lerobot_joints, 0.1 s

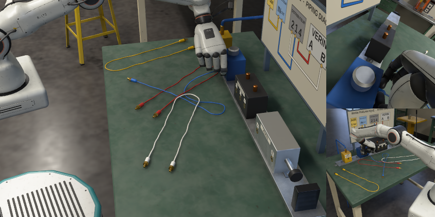R joints 6 66 42 -66 91 90, 817 -222 891, 15 -5 -99, -32 -95 0, 1, tips 24 51 154, 27 81 157, 9 64 89, -14 61 79, -31 59 72. Torso joints 538. Base. Camera 32 -1468 1778, 32 75 -58, 91 -42 -4
{"j1.pos": 5.9, "j2.pos": 66.1, "j3.pos": 41.7, "j4.pos": -66.1, "j5.pos": 91.1, "j6.pos": 89.8, "grip.pos": 1, "thumb_x.pos": 23.8, "thumb_y.pos": 50.6, "thumb_z.pos": 154.4, "index_x.pos": 26.6, "index_y.pos": 81.3, "index_z.pos": 156.8, "middle_x.pos": 9.2, "middle_y.pos": 64.1, "middle_z.pos": 88.8, "ring_x.pos": -14.2, "ring_y.pos": 61.3, "ring_z.pos": 79.4, "little_x.pos": -31.2, "little_y.pos": 59.3, "little_z.pos": 71.9, "t1.pos": 538.5, "forward.pos": 0.0, "left.pos": 0.0, "turn_left.pos": 0.0}

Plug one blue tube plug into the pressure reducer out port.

{"j1.pos": 5.8, "j2.pos": 64.6, "j3.pos": 43.9, "j4.pos": -66.0, "j5.pos": 90.5, "j6.pos": 90.5, "grip.pos": 7, "thumb_x.pos": 24.3, "thumb_y.pos": 44.1, "thumb_z.pos": 154.9, "index_x.pos": 25.6, "index_y.pos": 87.9, "index_z.pos": 156.7, "middle_x.pos": 9.2, "middle_y.pos": 63.1, "middle_z.pos": 95.3, "ring_x.pos": -14.2, "ring_y.pos": 60.8, "ring_z.pos": 83.4, "little_x.pos": -30.7, "little_y.pos": 57.3, "little_z.pos": 76.9, "t1.pos": 538.5, "forward.pos": 0.0, "left.pos": 0.0, "turn_left.pos": 0.0}
